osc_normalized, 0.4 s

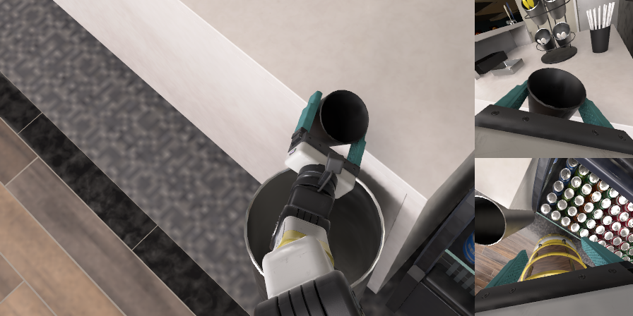R 504 -96 261, 0 0 -100, 0 -100 0, 110. L 751 237 115, 90 -29 -32, -42 -77 -48, 90. Camera 238 327 1175, 38 7 -92, -1 -100 -8

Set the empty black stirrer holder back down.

[0.000, 0.000, 0.000, 0.000, 0.000, 0.000, -1.00, 0.203, -0.199, -0.027, -0.412, 0.198, 0.133, -0.46]
